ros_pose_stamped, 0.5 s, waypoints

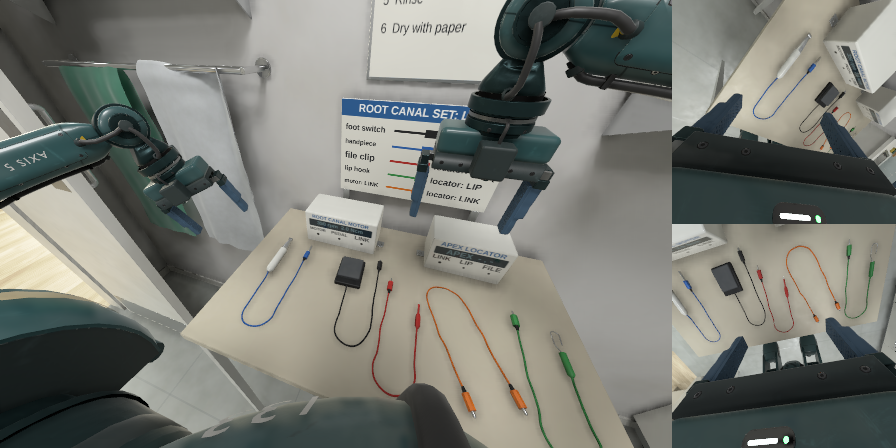R 413 -52 1160, 0 0 -100, 0 -100 0, 110. L 394 397 1060, 23 -32 -92, 46 -80 40, 110. Base. Camera 110 28 1353, 74 26 -63, 33 -94 0
right_pose: {position: {x: 0.4133, y: -0.0524, z: 1.1605}, orientation: {x: -1.000, y: 0.001, z: 0.000, w: 0.000}}
right_gripper: {position: 0.1100}
left_pose: {position: {x: 0.3935, y: 0.3968, z: 1.0596}, orientation: {x: 0.945, y: 0.255, z: 0.070, w: 0.190}}
left_gripper: {position: 0.1100}
base: {forward: 0.0000, left: 0.0000, turn_left: 0.000}

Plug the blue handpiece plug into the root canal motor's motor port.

right_pose: {position: {x: 0.4133, y: -0.0524, z: 1.1606}, orientation: {x: -1.000, y: 0.001, z: 0.000, w: 0.000}}
left_pose: {position: {x: 0.4896, y: 0.2685, z: 0.9361}, orientation: {x: 0.986, y: 0.087, z: 0.112, w: 0.086}}
